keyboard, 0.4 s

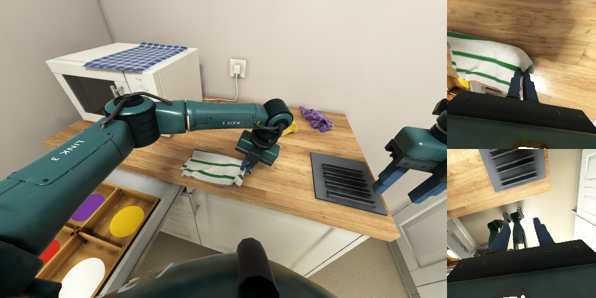R 325 264 176, 0 100 0, 95 0 -32, 48. L 72 402 357, -24 97 9, 90 26 -36, 8. Base. Head 8 42. Camera 587, 0 67 74, 100 0 0

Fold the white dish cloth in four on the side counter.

L> d2 f2 s1 x1
